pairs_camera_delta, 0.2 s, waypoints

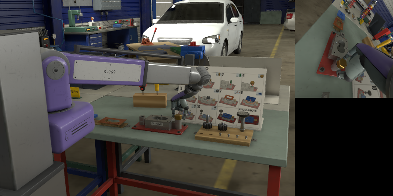R 146 83 1532, 4 96 27, -75 -15 64, 22, tips 15 20 122, 15 76 123, 6 36 87, -9 32 78, -18 32 70. Base. Camera 563, -3 -96 -27

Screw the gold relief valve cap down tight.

position x=+0 y=+0 z=+0 rotation rx=-0.1 ry=-2.1 rz=-0.1 thumb thumb_x=+0 thumb_y=+0 thumb_z=+0 index index_x=+0 index_y=+1 index_z=+0 middle middle_x=+0 middle_y=+0 middle_z=+0 ring ring_x=+0 ring_y=+0 ring_z=+0 little little_x=+1 little_y=+0 little_z=+1 | base forward=+0 left=+0 turn_left=+0.0
